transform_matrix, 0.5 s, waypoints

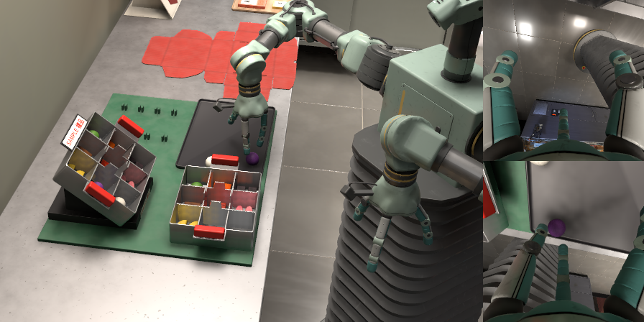R 267 -439 84, -5 12 -99, -85 -52 -2, 94, tips 0 -38 158, 94 55 130, -16 8 155. L 419 233 311, 0 0 -100, 0 -100 0, 142, tips 0 82 147, 71 -41 147, -71 -41 147. Base. Camera 1261 944 1259, -46 -66 -59, -84 54 4
right matrix: 0.518 -0.854 -0.046 0.267 -0.846 -0.519 0.117 -0.439 -0.124 -0.022 -0.992 0.084; gripper: 0.094; thumb: 0.000 -0.038 0.158; index: 0.094 0.055 0.130; middle: -0.016 0.008 0.155
left matrix: 1.000 0.001 -0.002 0.419 0.001 -1.000 0.002 0.233 -0.002 -0.002 -1.000 0.311; gripper: 0.142; thumb: 0.000 0.082 0.147; index: 0.071 -0.041 0.147; middle: -0.071 -0.041 0.147
base: 0.000 0.000 0.000

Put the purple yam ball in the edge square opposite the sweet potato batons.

right matrix: 0.528 -0.848 -0.040 0.266 -0.841 -0.529 0.111 -0.439 -0.115 -0.025 -0.993 0.078; gripper: 0.098; thumb: 0.000 -0.043 0.158; index: 0.097 0.056 0.127; middle: -0.015 0.008 0.155
left matrix: 1.000 0.001 0.000 0.418 0.001 -1.000 0.001 0.234 0.000 -0.001 -1.000 0.311
base: 0.000 -0.001 0.000
